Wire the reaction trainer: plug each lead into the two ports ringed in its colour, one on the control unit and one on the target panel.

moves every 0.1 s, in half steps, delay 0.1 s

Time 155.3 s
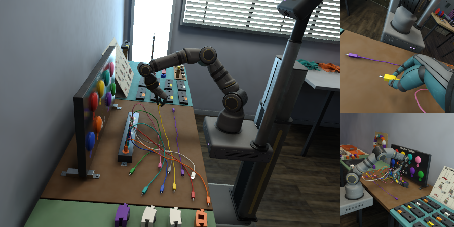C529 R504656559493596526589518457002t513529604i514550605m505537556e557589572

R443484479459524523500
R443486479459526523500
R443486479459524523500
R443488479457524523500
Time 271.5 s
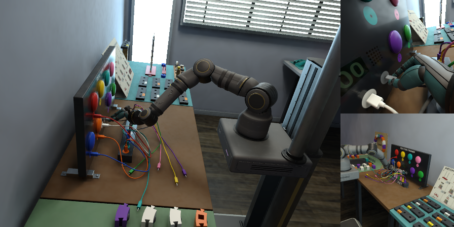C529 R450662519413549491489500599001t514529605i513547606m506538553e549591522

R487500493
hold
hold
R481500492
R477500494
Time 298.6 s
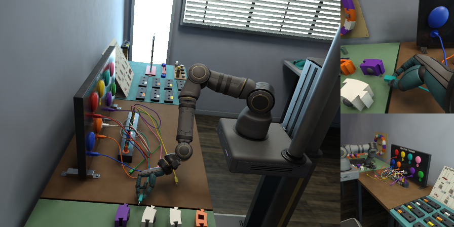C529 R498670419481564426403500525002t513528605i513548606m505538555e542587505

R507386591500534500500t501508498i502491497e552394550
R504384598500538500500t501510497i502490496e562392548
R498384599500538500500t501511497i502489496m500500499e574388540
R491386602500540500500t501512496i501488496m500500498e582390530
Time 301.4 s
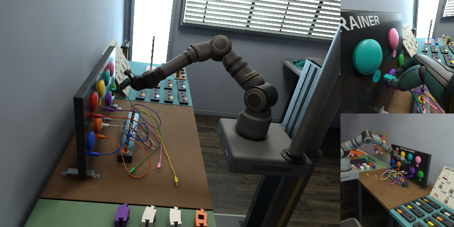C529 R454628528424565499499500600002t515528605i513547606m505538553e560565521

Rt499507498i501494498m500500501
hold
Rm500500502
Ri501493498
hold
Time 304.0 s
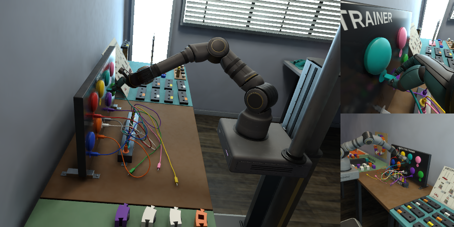C529 R450628528430571494491500600001t514528605i514547605m505538554e558567521

R481502492t504532483i507470482
Rt504534482i507468480
R483502495t505533482
hold
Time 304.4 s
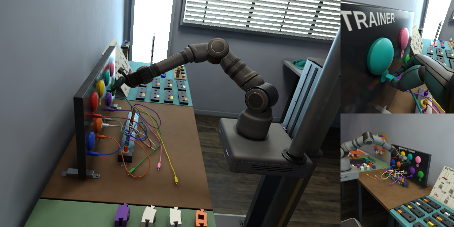C529 R450628528430571493490500599001t514529604i513547605m505538553e558568521

hold
hold
hold
hold
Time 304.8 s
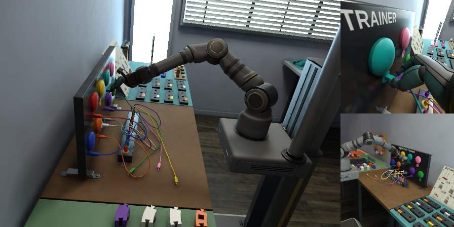C529 R449628528430571493490500599000t514530604i513547605m505538553e557568520

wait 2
R495500493t503521492i504479490
R499500494t501504499i501496499
R507496493t500499500i500501500
R515490495t500498500i500501500
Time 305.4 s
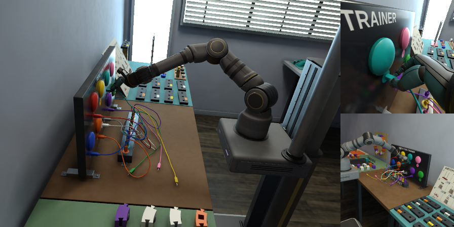C529 R449628527430571493489500599002t514529604i513550606m505538553e558568521

R533472498500496502500t500498500i500500499
R550450503498494502500t500497500i500500499
R564424506498480502500t500496500i500502499m500500502e583428516
R575412504498468500500t499497500m500498504e605418514
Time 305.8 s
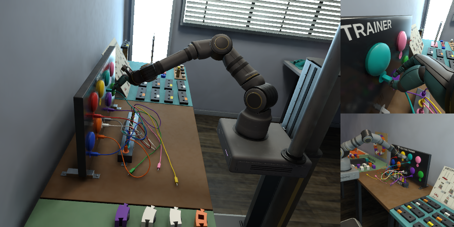C529 R455622527429570490486500599006t514526604i513552605m505538553e564561522

R580436487498456500500m500499506e610424511
R587474461498450502500m500500503e601438505
R590520435498448502500m500500502e584460508
R590552421498448502500m500500502e569484521
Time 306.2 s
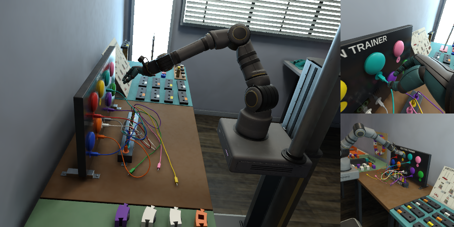C529 R468614523433569473463501593008t513525604i513554605m506537558e580550523

R590570411498448500500e557510541
R588576409496448499500
R585576406496446501500m500500502
R581574407496446501500
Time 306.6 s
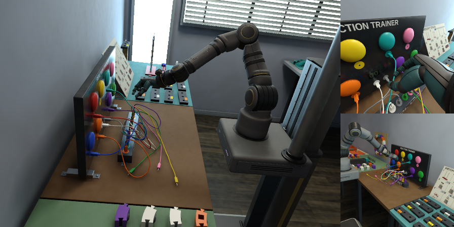C529 R482626509443569455439501579008t513525604i513554605m506536560e589553531

R574572410495446503500m500500502
R570570411495446503500
R565570413497448504500
R563570414498448502500
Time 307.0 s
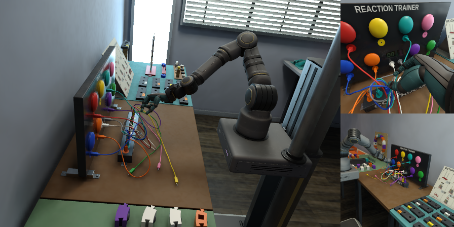C529 R494637494457567439419502559008t513524604i513554605m506536562e593565542

R561570414498448502500
R561570414498446502500
R563568412498446502500
R568568411496446501500
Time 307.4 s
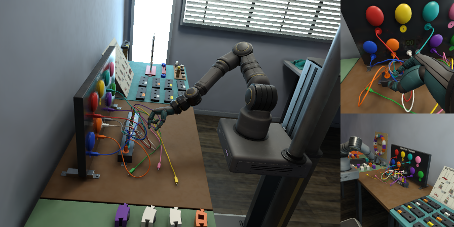C529 R504648481475566429406501534008t513524604i513554605m506536562e593577548

R572572410496448501500
R578578413498450502500
R586582423498454502500
R590582434498460500500
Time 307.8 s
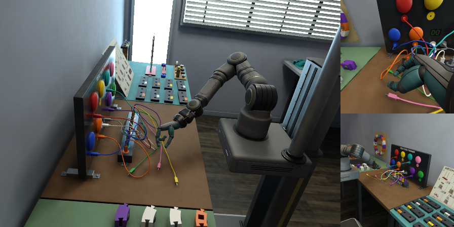C529 R516659467494565424400500507008t513524604i513554605m506536562e591590551

R581574450498468500500
R564560463500476500500
R539540479500484500500
hold
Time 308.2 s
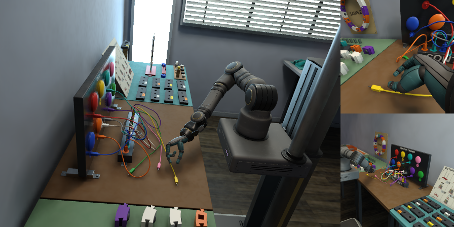C529 R528670460506564424400500492008t513524604i513554605m506536562e592600552

hold
hold
hold
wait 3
R498500502
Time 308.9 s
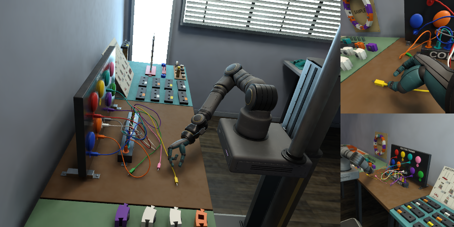C529 R529671460507564424400500491008t513524604i513554605m506536562e592601551

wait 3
R498500500
hold
hold
R501516482
R503530464500502500500
R503540452
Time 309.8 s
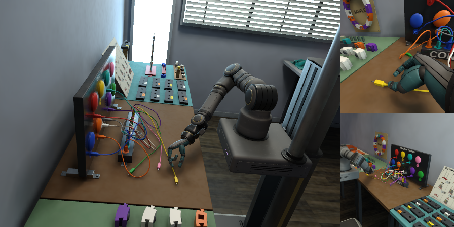C529 R529672458507564424400500491008t513524604i513554605m506536562e591603551

R503540452
R504536458
R503530464e480544486
R502520476
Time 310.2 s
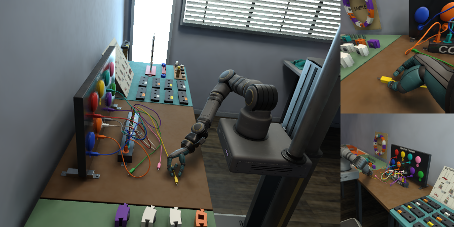C529 R529678451507564424400500491008t513524604i513554605m506536562e586611549

R501510486
hold
Rt499502500i500497500
Rt499504500i500495500
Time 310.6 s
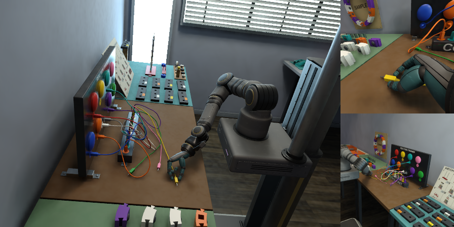C529 R529679449506564424400500492008t514525604i513554605m506536562e585613548

hold
Rt499504500i500495500
Rt499504500i500494500
Rt499500500i500497500
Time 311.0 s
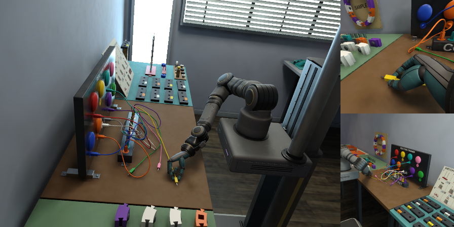C529 R529679449506564424400500492003t514528605i513550606m506536562e585613548

Rt500505498i501494497
Rt500510497i502490496m500500498
Rt500513496i502488495m500500497
Ri502489496
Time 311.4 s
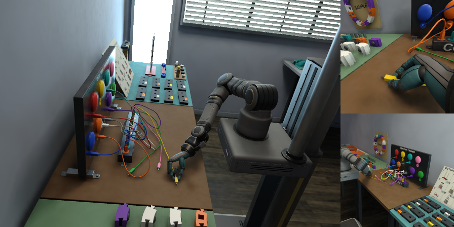C529 R529679449506564424400500491001t514529604i514548605m506536560e585613548

Rm500500497
Rm500500497
hold
hold
R485482505m500500497
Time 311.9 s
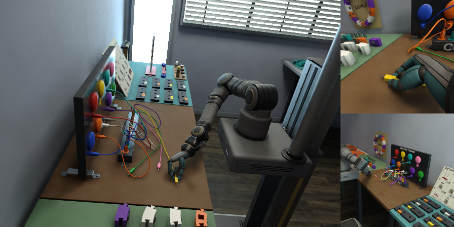C529 R529679449507564424400500491001t514529604i514548605m506536557e585613548

R470462509500502500500
R446440514500506500500t500510497i501490497
R429428521500514500500t500506498i500494498m500501498
R419416530500524500500t501505498i500495498m500501499
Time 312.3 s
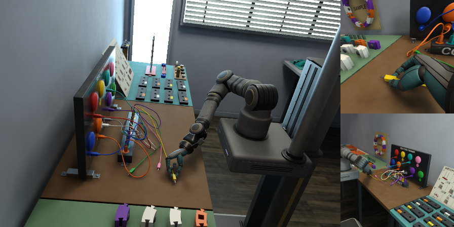C529 R525674450505564424400500493001t513529604i514549605m506536554e582605548

R414406535500534500500m500501500
R415398539500542500500m500500501
R415392539500546502500t501506498
R420390538500548502500i501495499m500500501
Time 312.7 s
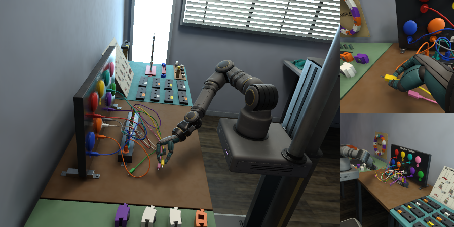C529 R511660456492565424401500511002t513528604i513549605m506537554e579592547

R426390537500550502500i501494499e494414478
R434396538500550500500t500505499e499418475
R442404540500550500500e501424474
R449414543500550500500t500506499i501493498
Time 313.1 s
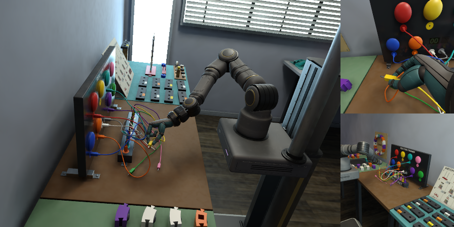C529 R499643462472565429407500536002t514529604i513549606m506537555e578578543

R454422548500550500500t501506499i501495498
R459432553500552502500
R465442558500550502500
R467452565500550502500
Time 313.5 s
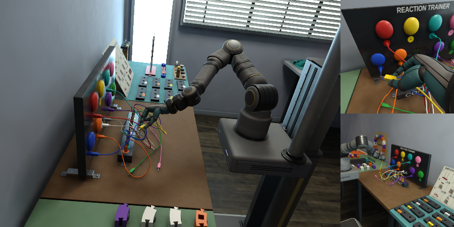C529 R491631470454564439420500560002t514529605i514549606m506538555e579569539

R469462569500550500500e499476486
R468468573500550500500e494484487
R466474575500552500500e488488488
R463476576500552500500e483490484
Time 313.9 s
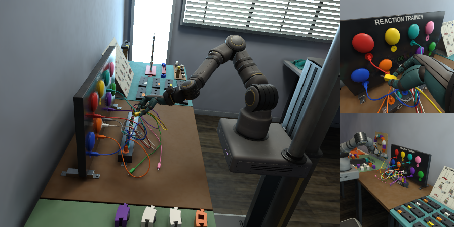C529 R486625481440564453438500579002t514529605i514549605m506538555e579566537

R457480575500552500500e475494483
R448484570500550500500
R436492561500550500500
R422506544500550500500
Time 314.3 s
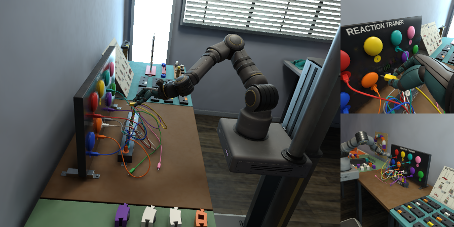C529 R479622493429564471462501593002t514529605i514549605m506538555e574565534

R409518528500550500500t500506498i501494498
R404528510502548500500t500507498i501492498e393552433
R404534500502544500500t500508497i501491497m500500499e396564427
R419530497502534500500t500510497i501490497e417556433
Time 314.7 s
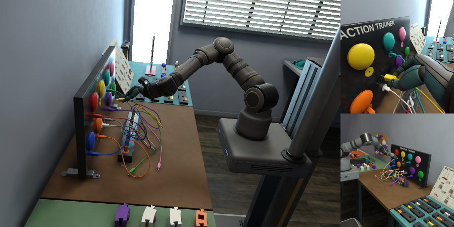C529 R465624498424564490487501599002t514529605i514549606m506538555e558572525

R436522496t501511496i502489496m500500498e443542448
R460510498t501512496i502488496
R480504500500504500500t501510497i502490497
Rt500506498i500493498
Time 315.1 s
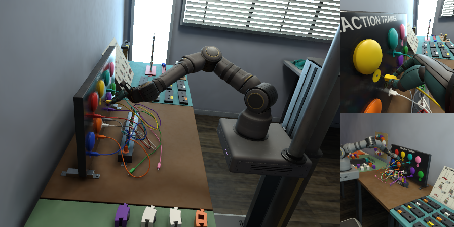C529 R455628498423564500499500600001t514529604i514549606m506538553e551577518

Rt500505499i500495498m500500501
hold
Rm500500502
hold
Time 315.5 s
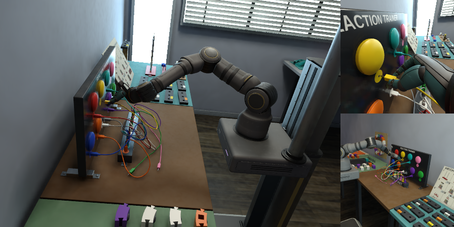C529 R454628498423564500500500600002t514529605i513549605m506538554e551577518

hold
R502498500
hold
hold
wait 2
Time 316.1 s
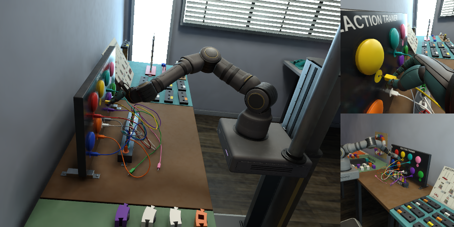C529 R455628498423564500500500600002t514529605i513549605m506538555e551577518

R498496498501496494500
R496496497500492490500
R492498499500492488500
R489504504
R487506504
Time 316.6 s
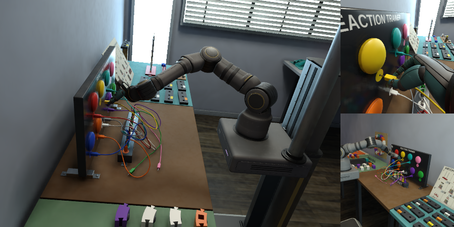C529 R454628498427568497496500600002t514529605i513549605m506538555e551577518

R487504504
hold
hold
hold
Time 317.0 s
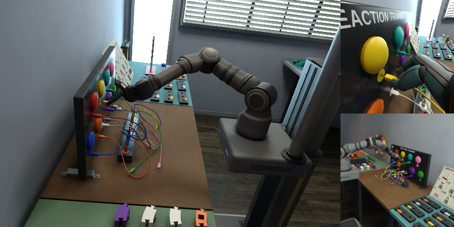C529 R453628498427569497496500600002t513529605i513549605m506538555e550577518

hold
R494498501500496500500t501506498i501494498
R490498498500492500500t501511496i502489496m500500501
R486498499500490500500t502519492i503482492
R484498497500490500500t503526488i505474487m500500499
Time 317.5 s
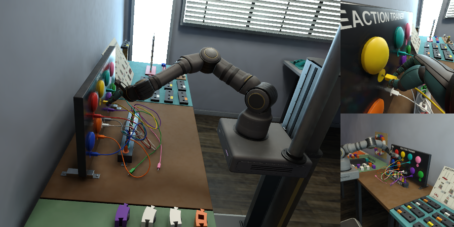C529 R452628498427569496494500600001t513530604i513549605m506537555e551577518

R482500497500490500500t504528485i506471484
R480500496t505530483i507468481m500500498
R481502494
R481500492500496502500t505529484i507469482
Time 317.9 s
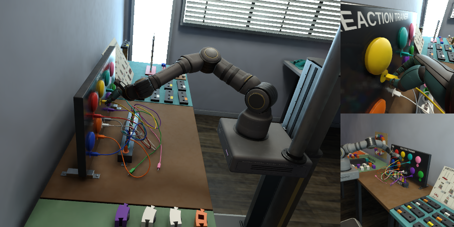C529 R450628498428569493490500599000t513531603i513549605m506538554e551578518

R481502492
R483502495
hold
hold
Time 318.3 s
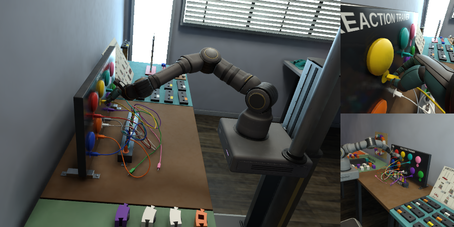C529 R450628498428568492489500599000t511532603i513550605m506538553e550578518

R483504493t507529484i507467480m500500499
R481504492t508530483
Rt507531483i508466479
hold
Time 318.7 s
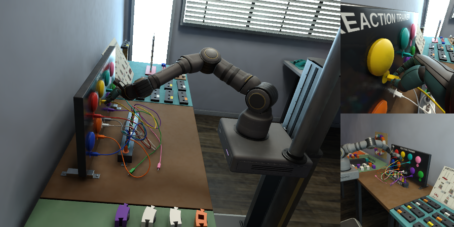C529 R449628498428569493489500599000t510532603i513550605m506538553e550578517

hold
hold
hold
R491504492t507525487i506471484
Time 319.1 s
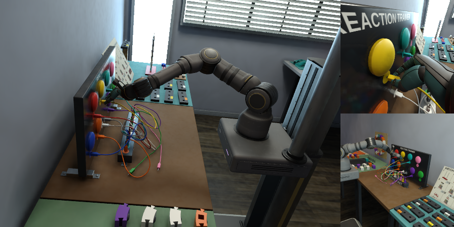C529 R449628498428569493490500599000t509532603i513550605m506538553e550578517

R497504493t505517493i504479491
Rt501506498i501493498
R497504495t500499500i500501500
Rt500499500
Rt500498500i500500499
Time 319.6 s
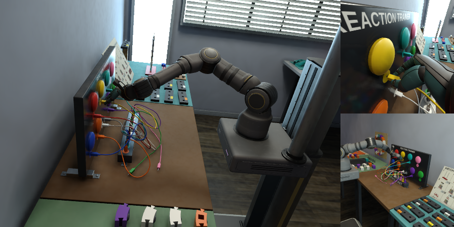C529 R449628497427568492489500599002t509531603i513553606m506538553e550578518

Rt500498500i500500499
Rt501494500i500503499m500500502
Rt502495501i500503500
R502500500500502500500t503495501m499499507
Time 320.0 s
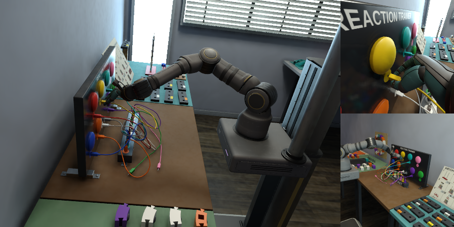C529 R449628497427568492488500599006t509527603i513555605m506537553e550578518

R514500501500506502500
R526500503499510506500i500499500m499499506
R536500505498514510500m500500504
R538500505500514510500t501500501m500500502e508498512
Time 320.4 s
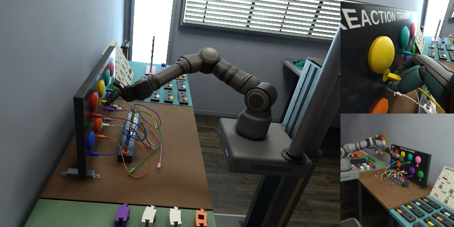C529 R451628497426567494491500600010t512524604i513556605m505536560e551577518

R528500505m500501502
Rt501500500
hold
R502500500500502500500
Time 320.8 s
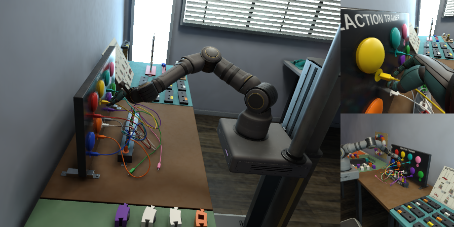C529 R455628498423564498497500600010t513524605i513555605m505537562e552577520

hold
hold
hold
hold
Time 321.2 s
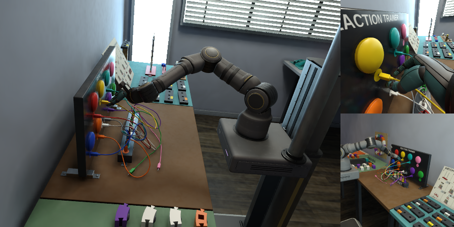C529 R455628498423564498497500600010t513524604i513555605m505537562e552577519

R500502502498500500500t500502500i500497500
Rt500504500i500495500
hold
Rt500504500i501495500
Rt500504500i501495500
Ri501495500
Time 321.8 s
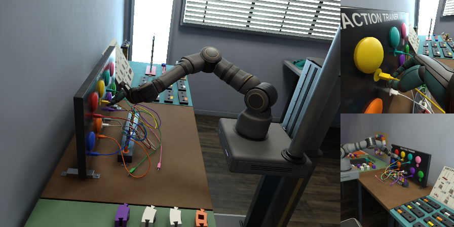C529 R455629498423564498497500600003t513528604i513550605m505537562e552577520

Rt500504500i500495500
Rt500504500i500495499
Rt500502500i500500499
Rt500504499i501494498m500500499
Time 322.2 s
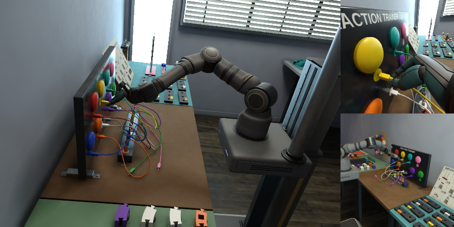C529 R455629498423564498497500600000t513531605i514546606m505537562e552577520

Rt501508497i502490497m500500497
Rt501511496i502487496
R498498500m500500497
R490498498m500500497
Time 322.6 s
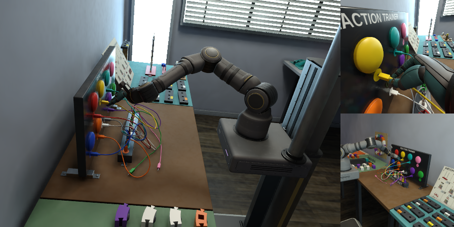C529 R455629498423564498497500600000t513531605i514544605m505537560e552577520

R483500495
R477500494m500500497
R471500492
R472498495i502488495m500500498
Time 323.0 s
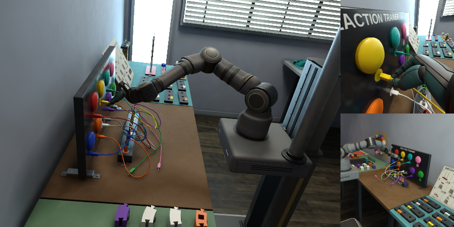C529 R454628498424564498498500600000t510532604i514545606m505537557e551578518

R474498495t503506498i501492497m500500498
hold
hold
R485502495m500500501
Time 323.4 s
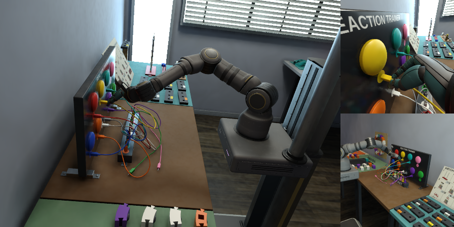C529 R453628498424565498498500600000t510532604i514545605m505537555e550578517

hold
hold
R481502494
R479502494
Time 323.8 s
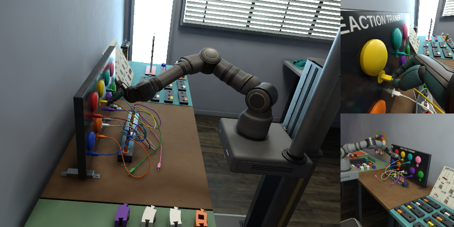C529 R453627498424565498498500600000t510532604i514545605m505537556e550578517

hold
hold
hold
R489504494i501493498m500500501
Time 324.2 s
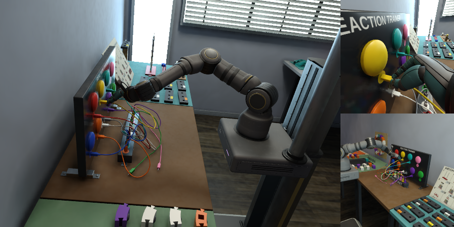C529 R453627498424565499498500600000t510532604i514545605m505537556e550578517

R499504496t503503499i501497498m500500502
R507502495t502497500i500504499m500501503
R515496497t501497501i499504500m500498504
R531478498t501491501i499509500m500499504
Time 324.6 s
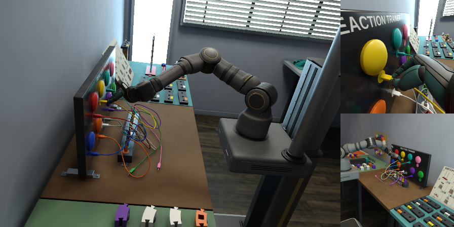C529 R453627497423564498498500600000t512531604i513549605m505537559e551577518

R551456501500496500500t500493501i499508500m500499503
R569428503500488500500i499506500m500500502e561442544
R585416502500476500500i500502500e587432557
R601440491500466500500e600438562
